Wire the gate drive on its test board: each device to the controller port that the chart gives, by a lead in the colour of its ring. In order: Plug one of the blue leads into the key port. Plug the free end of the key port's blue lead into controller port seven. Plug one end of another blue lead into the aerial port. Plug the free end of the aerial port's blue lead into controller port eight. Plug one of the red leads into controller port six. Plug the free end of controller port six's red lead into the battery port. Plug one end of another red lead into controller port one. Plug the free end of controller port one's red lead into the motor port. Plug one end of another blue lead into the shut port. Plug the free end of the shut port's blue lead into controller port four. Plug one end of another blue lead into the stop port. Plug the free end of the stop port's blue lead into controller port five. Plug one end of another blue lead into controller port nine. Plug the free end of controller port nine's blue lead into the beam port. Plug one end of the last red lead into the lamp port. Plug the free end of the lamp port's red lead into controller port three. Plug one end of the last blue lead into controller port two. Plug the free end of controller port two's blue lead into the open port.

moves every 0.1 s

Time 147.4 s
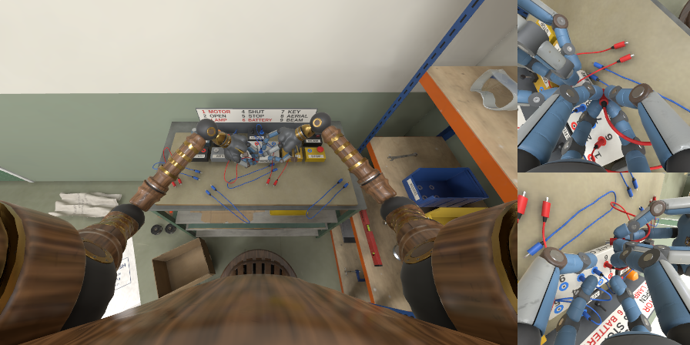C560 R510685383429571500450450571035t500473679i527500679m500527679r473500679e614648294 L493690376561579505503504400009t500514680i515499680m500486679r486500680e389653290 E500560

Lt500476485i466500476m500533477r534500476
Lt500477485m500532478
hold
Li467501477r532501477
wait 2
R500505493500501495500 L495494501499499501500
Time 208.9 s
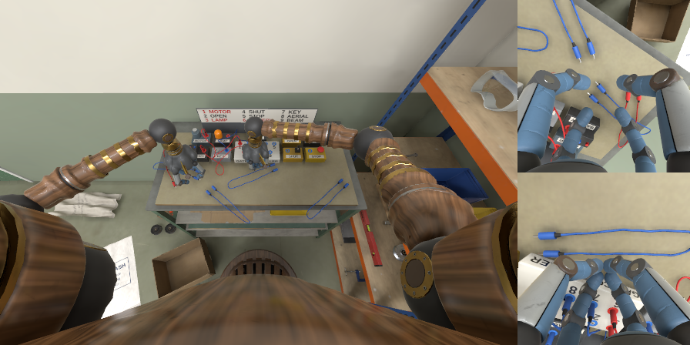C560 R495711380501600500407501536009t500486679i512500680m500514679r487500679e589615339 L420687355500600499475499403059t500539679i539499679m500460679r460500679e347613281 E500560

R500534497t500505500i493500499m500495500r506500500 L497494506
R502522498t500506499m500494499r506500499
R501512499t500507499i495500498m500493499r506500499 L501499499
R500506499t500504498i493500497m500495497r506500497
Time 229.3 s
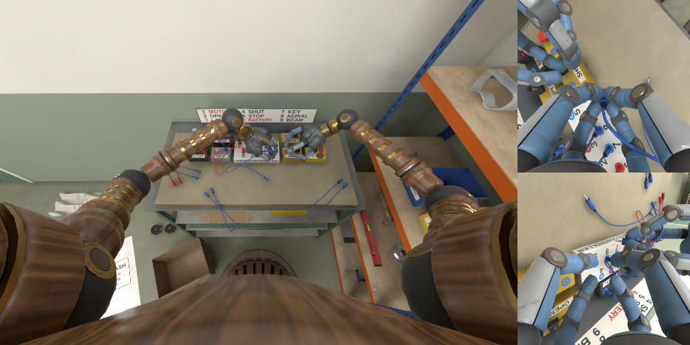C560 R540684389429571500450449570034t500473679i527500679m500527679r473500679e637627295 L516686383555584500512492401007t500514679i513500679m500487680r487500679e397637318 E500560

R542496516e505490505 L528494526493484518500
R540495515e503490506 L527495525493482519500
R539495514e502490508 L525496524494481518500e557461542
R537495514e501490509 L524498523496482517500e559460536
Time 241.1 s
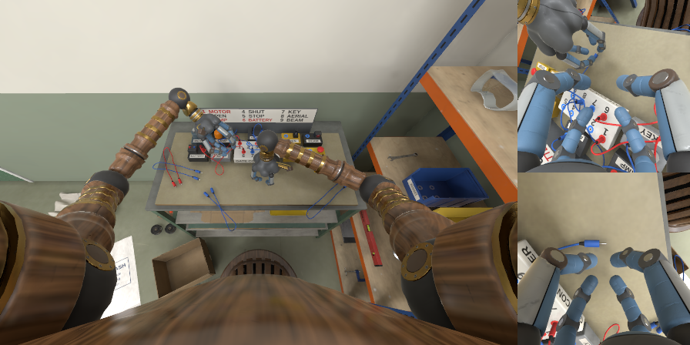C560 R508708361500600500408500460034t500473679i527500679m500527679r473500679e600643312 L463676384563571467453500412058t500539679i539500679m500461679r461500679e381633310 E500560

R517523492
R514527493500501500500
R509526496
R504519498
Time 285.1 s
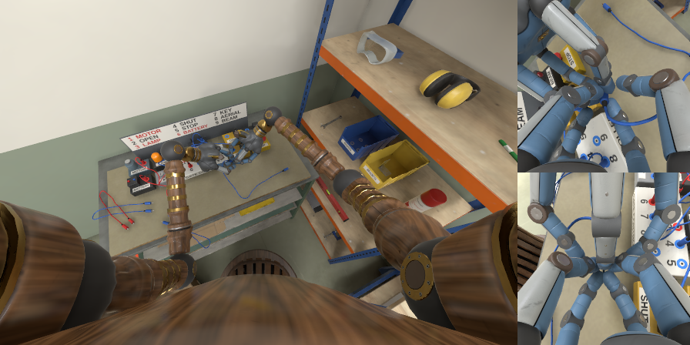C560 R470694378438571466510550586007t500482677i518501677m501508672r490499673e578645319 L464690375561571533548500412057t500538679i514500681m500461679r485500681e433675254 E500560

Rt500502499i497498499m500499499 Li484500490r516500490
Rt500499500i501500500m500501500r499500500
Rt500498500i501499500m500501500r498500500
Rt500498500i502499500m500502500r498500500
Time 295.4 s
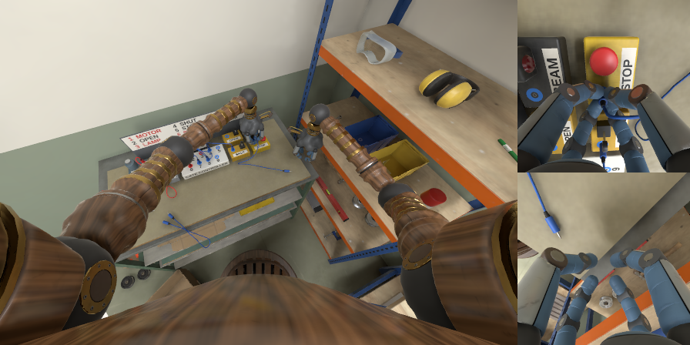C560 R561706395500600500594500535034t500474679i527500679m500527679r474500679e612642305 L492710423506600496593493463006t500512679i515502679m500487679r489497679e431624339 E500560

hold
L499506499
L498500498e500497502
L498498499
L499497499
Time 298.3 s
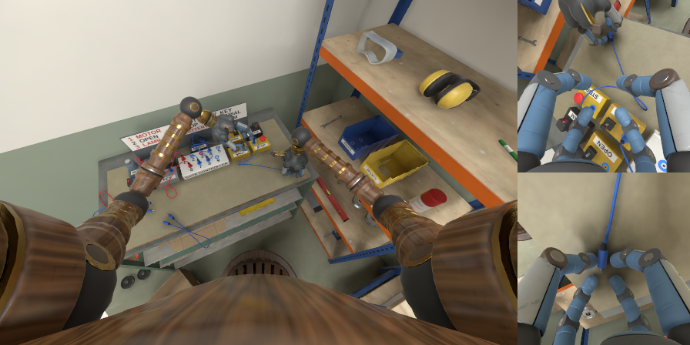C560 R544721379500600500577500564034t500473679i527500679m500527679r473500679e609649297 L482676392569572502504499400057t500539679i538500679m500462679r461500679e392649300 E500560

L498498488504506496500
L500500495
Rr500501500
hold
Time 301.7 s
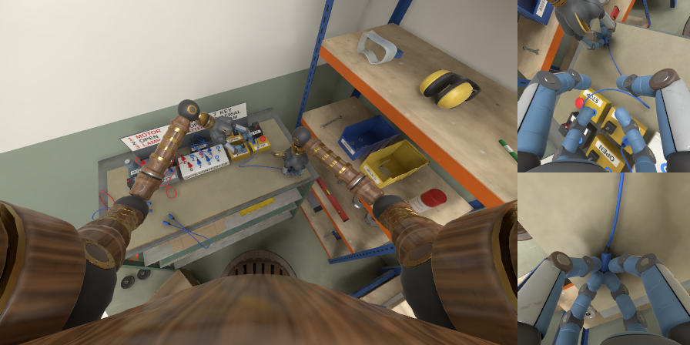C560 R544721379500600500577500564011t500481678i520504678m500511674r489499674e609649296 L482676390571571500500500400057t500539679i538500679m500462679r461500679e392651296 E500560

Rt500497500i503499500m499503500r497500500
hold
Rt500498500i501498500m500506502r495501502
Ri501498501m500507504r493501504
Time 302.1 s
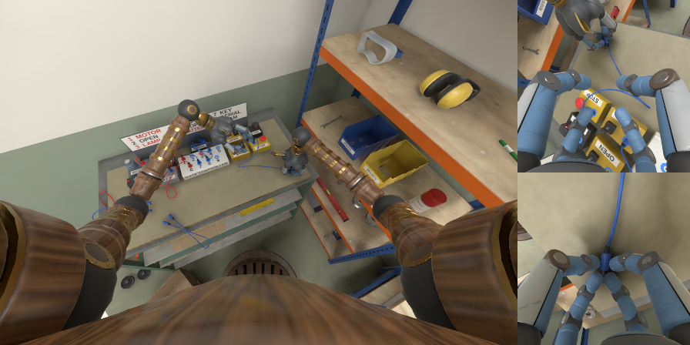C560 R544721379500600500577500564017t500478678i522503678m500515674r485499674e609649296 L482676390571571500500500400057t500539679i538500679m500462679r461500679e392651296 E500560

R500498499t500499501i501498501m500507504r493501504
R500495499r495500503
R500494499m500503501r497500501
hold
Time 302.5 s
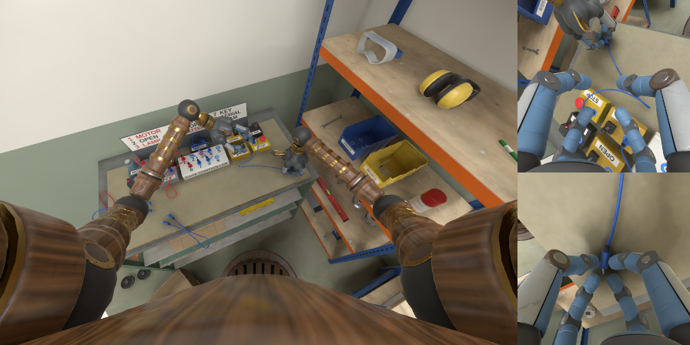C560 R544720379500600500577500564025t500477679i523501679m500521678r478500678e609649297 L482676390571571500500500400057t500539679i538500679m500462679r461500679e392651296 E500560

R501501499i500499500m500502500r498500500
R501505499t500499500
R500505499
hold
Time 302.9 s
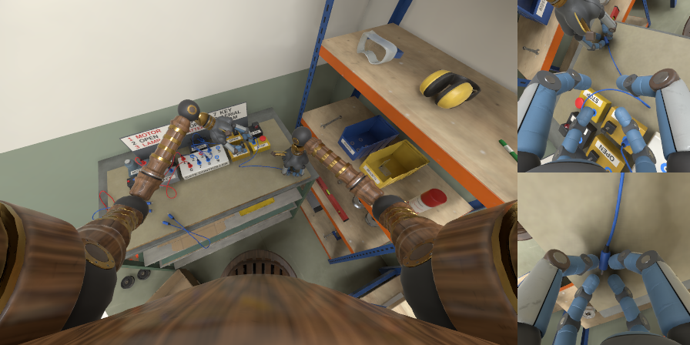C560 R544721379500600500577500564027t500476679i523500679m500523678r477500678e609649296 L482676390571571500500500400057t500539679i538500679m500462679r461500679e392651296 E500560

hold
hold
hold
R500500499
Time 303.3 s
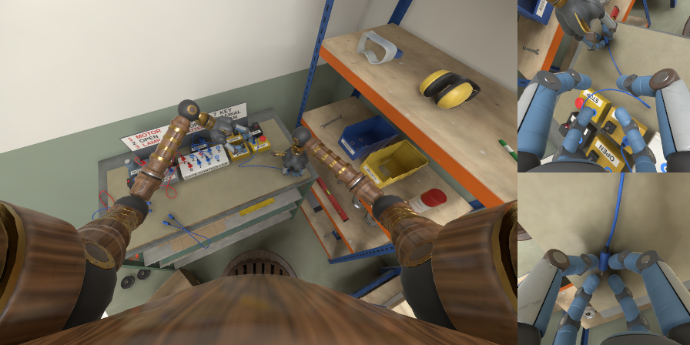C560 R544721379500600500577500564027t500477679i523500679m500523678r476500678e609650296 L482676390571571500500500400057t500539679i538500679m500462679r461500679e392651296 E500560

R500501499
Rm500500501
hold
Ri501500501
hold
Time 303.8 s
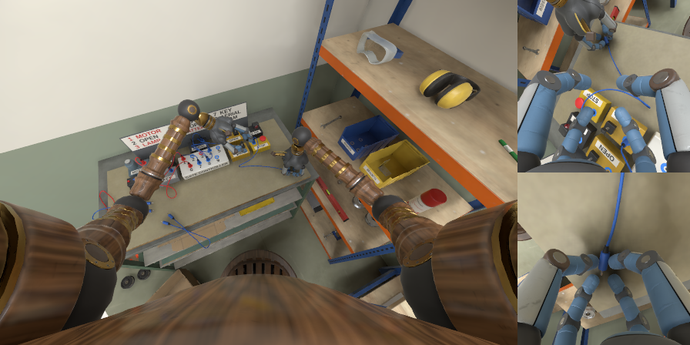C560 R544721379500600500577500564027t500476679i523500679m500523679r476500678e609650297 L482676390571571500500500400057t500539679i538500679m500462679r461500679e392651296 E500560

Ri501500500m501501500
Rt500504500i495500500m501495500r504500500
hold
Rt500504500
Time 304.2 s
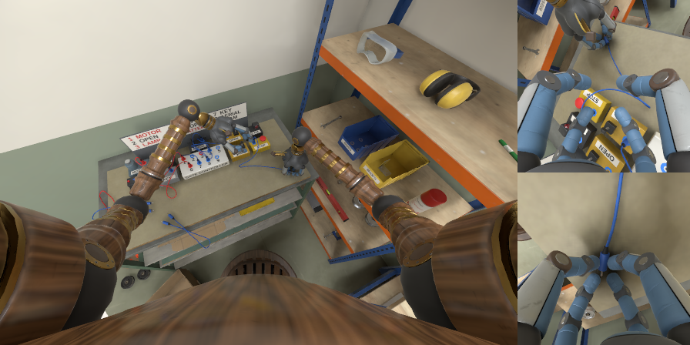C560 R544721379500600500577500564021t500479679i521500679m500519679r479500678e609650297 L482676390571571500500500400057t500539679i538500679m500462679r461500679e392651296 E500560

Rt500499500i501500500m500496500r504500500
Rr504500501
Rt500501499i498499499m500499499r500500499
Rt500506498i492500497m500495497r504500497
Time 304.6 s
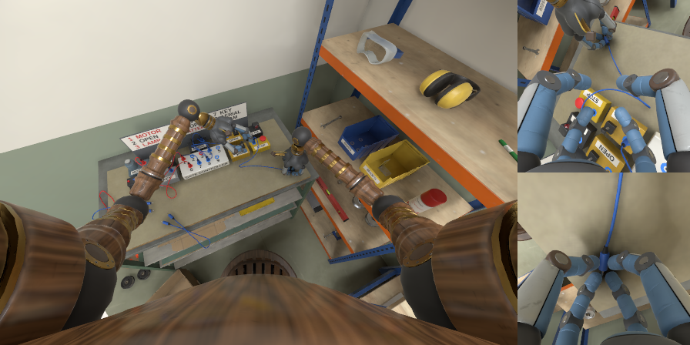C560 R544721379500600500577500564019t500478679i521500679m500516679r482500679e609650297 L482676390571571500500500400057t500539679i538500679m500462679r461500679e392651296 E500560

Rt500510496i486500494m500490494r508500495
Rt500510495i484499492m500488493r512500493
Rr509500495
Rt500508496i487495493r505501497
Rr505501497
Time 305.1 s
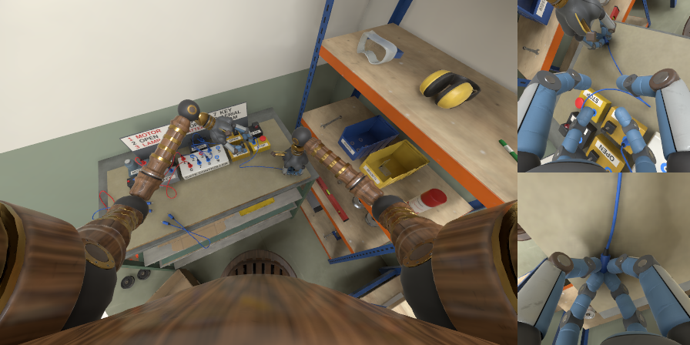C560 R544721379500600500577500564009t500483677i517503677m500511675r489499674e609650296 L482676390571571500500500400057t500539679i538500679m500462679r461500679e392651296 E500560

Ri488494494
hold
hold
R500495499
R500487499500500501500
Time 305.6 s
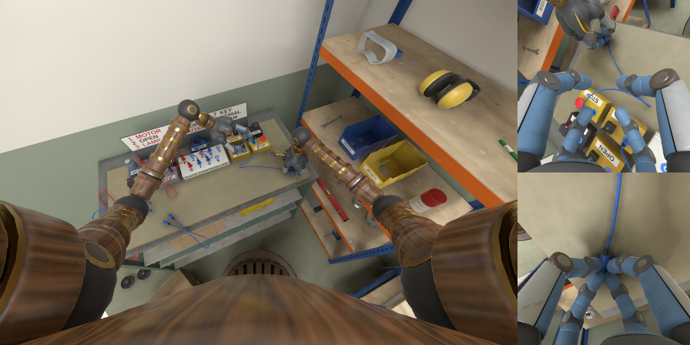C560 R544721379500600500577500564009t500482678i517503678m500511675r489499674e609650296 L482676390571571500500500400057t500539679i538500679m500462679r461500679e392651296 E500560

R499467499500499506500i488493493e509493502
R496450501500498512500e513492501
R483445505500497520500e507496500
R467452509500497527500e497503499
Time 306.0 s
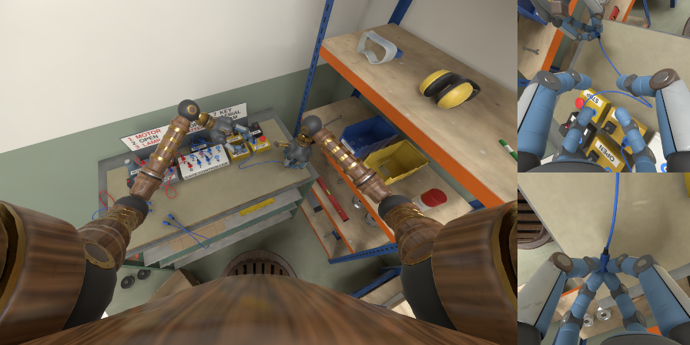C560 R540703380483598500574513566009t500482678i517502678m501510675r489498674e613648296 L482676390571571500500500400057t500539679i538500679m500462679r461500679e392651296 E500560

R452469514501497531500e485509499
R443487517501497533500i488492493e476514499
R440497517501497530500e472514502
R444500515502498525500t500509495m499494497e473511505
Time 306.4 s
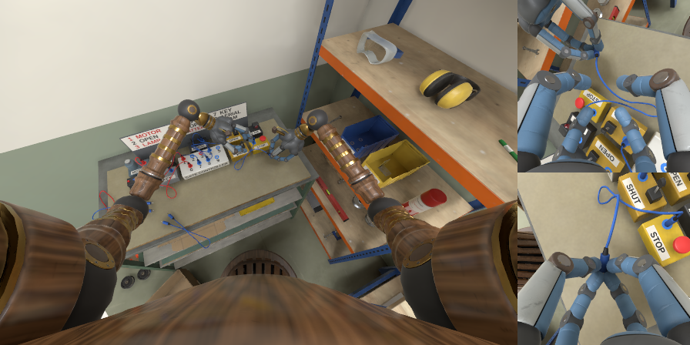C560 R516694387442581499558543570009t500482678i517502678m501510675r489498674e604652296 L482676390571571500500500400057t500539679i538500679m500462679r461500679e392651296 E500560

R459500510502499516500
R475500506502500509500
R488499502
hold
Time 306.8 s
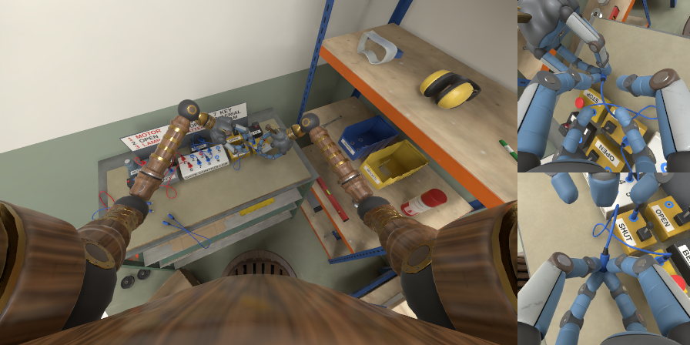C560 R503694390430571499550550571009t500482678i517502678m500510675r489498674e599654297 L482676390571571500500500400057t500539679i538500679m500462679r461500679e392651296 E500560

Ri488491493m499495497
hold
L501500499
L503504499499500499500
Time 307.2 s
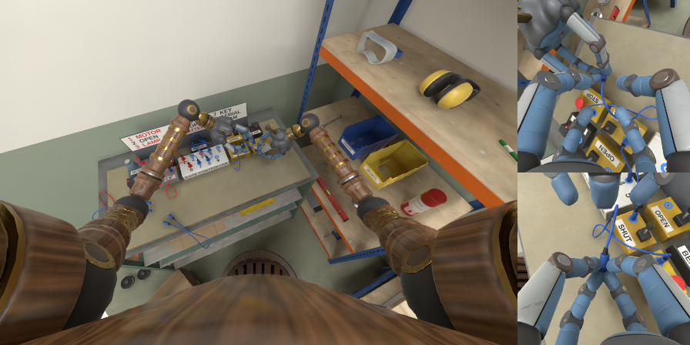C560 R503694390430571500550550571009t500482678i517502678m500510675r489498674e598655297 L482676390571571500500500400057t500539679i538500679m500462679r461500679e392651296 E500560

L508509500499501498500
L517518501498502497500
L524525502497503495500
L527527500497503495500
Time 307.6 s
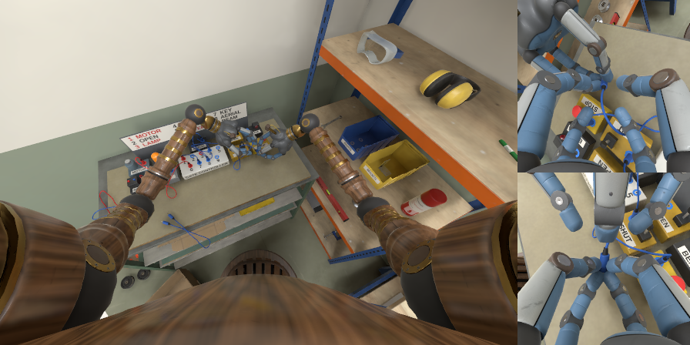C560 R503694390430571500550550571009t500482678i517502678m500510675r489498674e598655297 L487682391573568497498497400057t500539679i538500679m500462679r461500679e397652298 E500560

R501499499500500501500 L525523499498502497500e513500509
L517514498
L507506498
R499499498 L502502497
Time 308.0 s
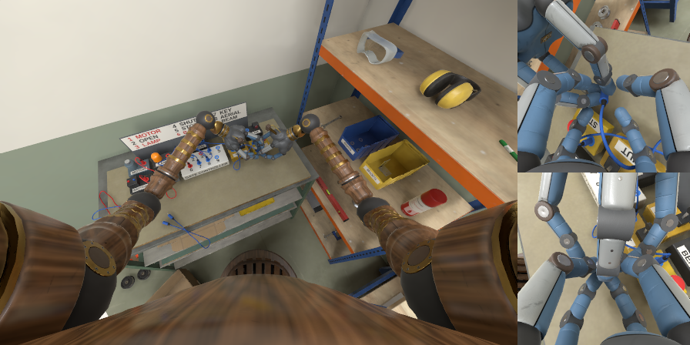C560 R503694390429570500549550571009t500482678i517502678m500510675r489498674e598655296 L496691390576565493495495400057t500539679i538500679m500462679r461500679e400653300 E500560

hold
hold
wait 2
L500499499
hold
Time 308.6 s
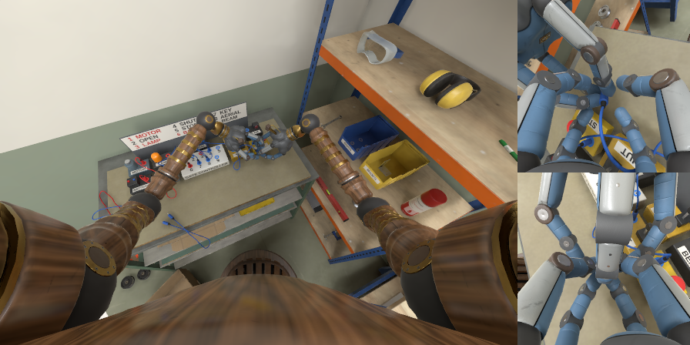C560 R503694390429570500549550571009t500482678i517502678m500510675r489498674e598655296 L496691390576565493495495400057t500539679i538500679m500462679r461500679e401653300 E500560

L500498500
hold
L500499499
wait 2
Li489500501r511500501
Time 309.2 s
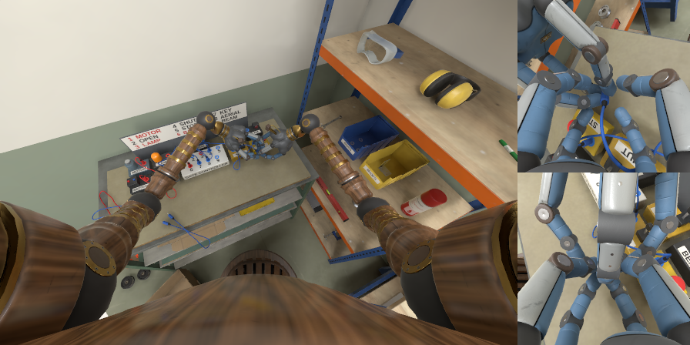C560 R503694390429570500549550571009t500482678i517502678m500510675r489498674e598655296 L496691391576565493495495400057t500539679i538500679m500462679r461500679e401653300 E500560

hold
Li489500501r511500501
Li489500500r511500500
Li489500500r511500500
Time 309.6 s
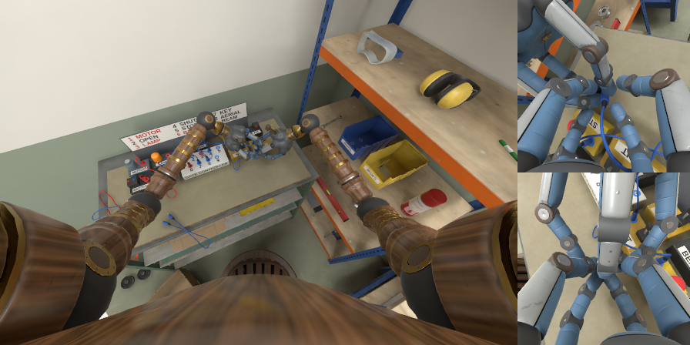C560 R503694390429570500549550571009t500482678i517502678m500510675r489498674e598655296 L496691391576565493495495400057t500539679i525500681m500462679r475500680e401653300 E500560

Li489500499r511500500
Li489500498r511500499
hold
hold
Lr508500497
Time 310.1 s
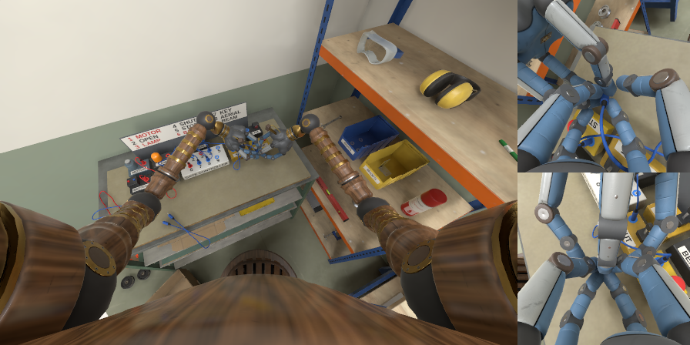C560 R503694390429570500549550571009t500482678i517502678m500510675r489498674e598655297 L496691391576565493495495400057t500539678i516500681m500462679r484500681e401653300 E500560

Lr511500495
Lr513500493
Rt500507496i491496495m498497498r503501498 Lr515500492
Rt500502499i497498499m499499500r501500500 Lr516500490
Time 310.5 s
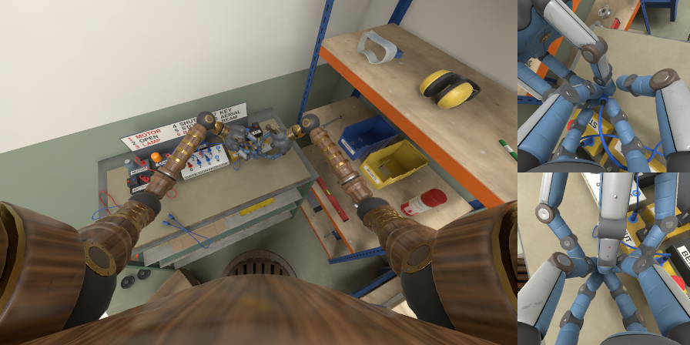C560 R503694390429570500549550571009t500482678i517502678m500510675r489498674e598655296 L496691391576565493495495400057t500539678i516500681m500462679r487500680e401653300 E500560

Rt500499500i501500500m500501500r499500500 Lr516500490
Rt500499500i501499500m500501500r499500500 Li491499495
Rt500498500i502499500m500502500r498501500 Li487499492
Rt500498500i503499500m500503500r497500500 Li482499490r512501493
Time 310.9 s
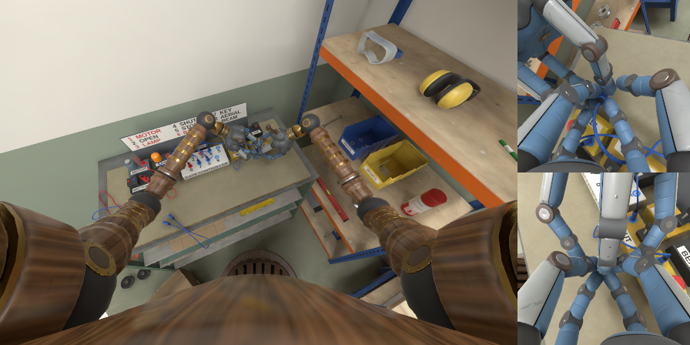C560 R503694390429570500549550571012t500480678i519503678m500512675r488498674e598655296 L496691391576565493495495400057t500539678i517500681m500462679r489500678e401653300 E500560

Rt500494500i507498500m500508501r493501501 Li478499487r511501493
Rt500493500i508497500m500511502r491501503 Lr510501494
Ri508497501m500511503r490501504 Li478499487r510501494
Rt500497501i503498501r492501503
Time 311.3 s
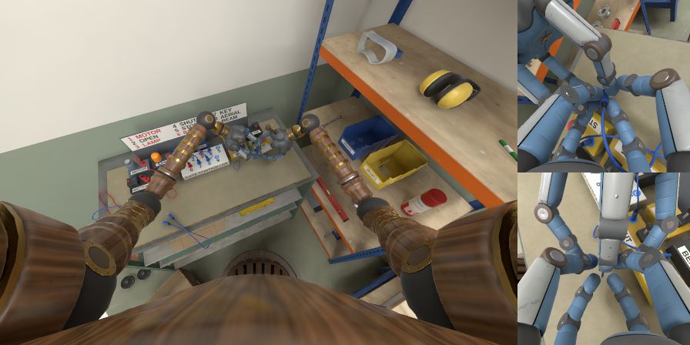C560 R503694390429570500549550571028t500474678i526501678m500522677r479499677e598655296 L496691391576565493495495400058t500539679i513499679m500462679r485501680e401653300 E500560

Rm500504502r495501502
R501499499r497501501
R503499499t500498501m500502500
R510497499t500498501
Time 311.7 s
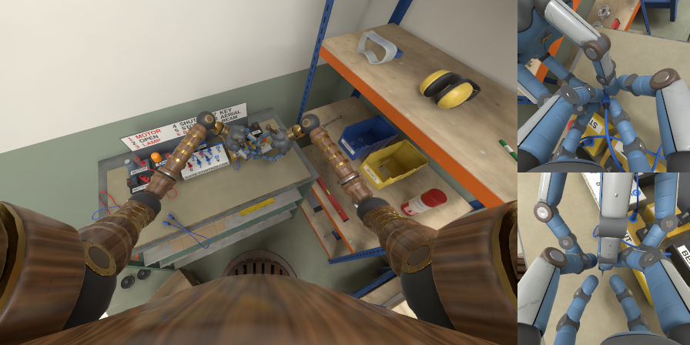C560 R503694390429570500549550571033t500473679i528500679m500526679r474500678e598655296 L496691391576565493495495400058t500539679i512498678m500462679r484502680e401653300 E500560

R517495498
R525497498t500500501i498500499
R532500499t500501500i498500500e512497496
R535501499i499500500e514496496
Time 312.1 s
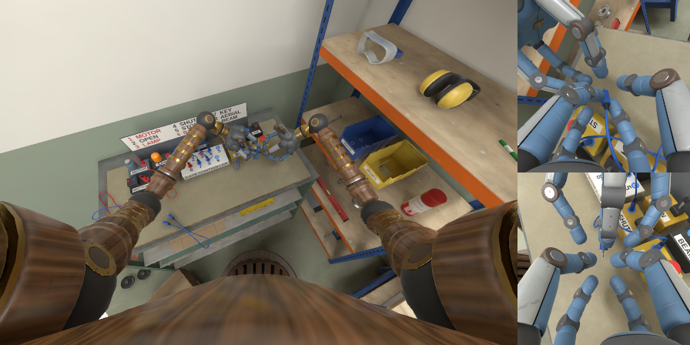C560 R511693390429570500549550571035t500472680i527500679m500527678r474500678e602655293 L496691391576565493495495400058t500539679i511498678m500462679r484502680e401653300 E500560

R533501499
R520501498
hold
hold
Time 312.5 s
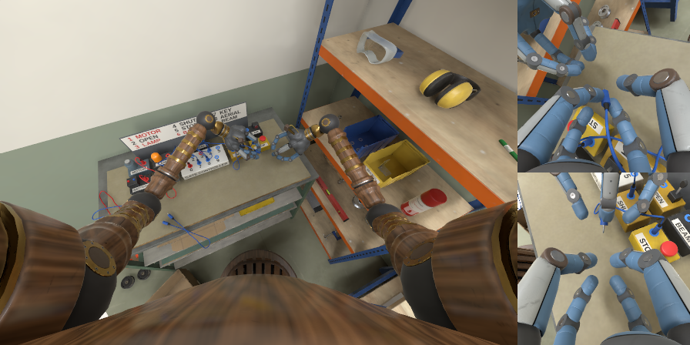C560 R522694390429570500549550571034t500473679i526500679m500527678r474500678e605655291 L496691391576565493495495400058t500539679i511498678m500462679r484502680e400653300 E500560

hold
hold
hold
Lt500486504i502504502m500511501r508496498
